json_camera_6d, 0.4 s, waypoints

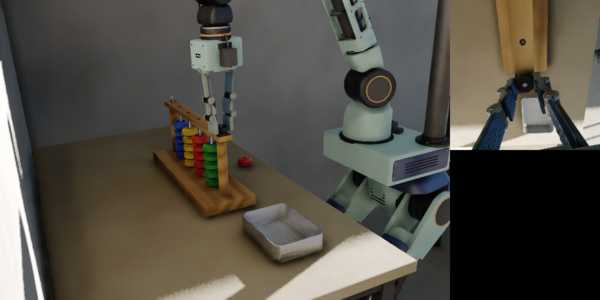R -10 -61 987, 5 94 34, 80 -24 55, 28. Base. Camera 484, -5 -94 -34
{"arm": {"position": [-0.010, -0.061, 0.987], "rotation": [-0.599, -0.241, 0.764, 0.799, -0.239, 0.551], "gripper": 0.028}, "base": [0.000, 0.000, 0.000]}

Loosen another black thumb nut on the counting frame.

{"arm": {"position": [-0.011, -0.061, 0.987], "rotation": [-0.998, 0.022, 0.060, 0.049, -0.336, 0.940], "gripper": 0.020}, "base": [0.000, 0.000, 0.000]}
